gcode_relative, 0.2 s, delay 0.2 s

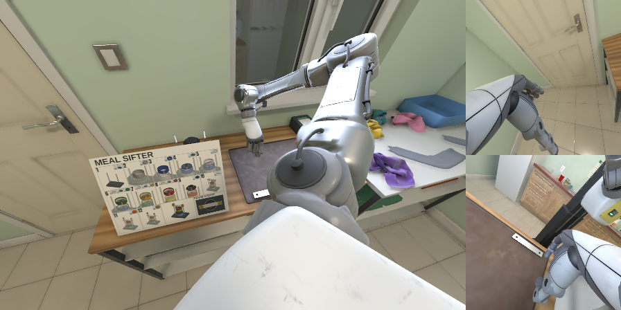R 341 -513 152, 0 -1 -100, -80 59 0, 28, tips 15 19 122, 17 80 124, 7 47 80, -11 44 71. L 490 448 372, 0 0 -100, -100 0 0, 104, tips 9 10 133, 25 -112 135, 6 -113 135, -11 -113 131. Base. Head -51 45. Camera 104 -64 625, 44 -55 -71, -78 -62 0

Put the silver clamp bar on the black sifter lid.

T1 G91 G1 X-37.0 Y14.3 Z-27.5 A0.0 B0.0 C0.0 S23.1
T1 M100 (thumb) 0.4 1.1 0.0
T1 M100 (index) 0.2 -1.9 -0.4
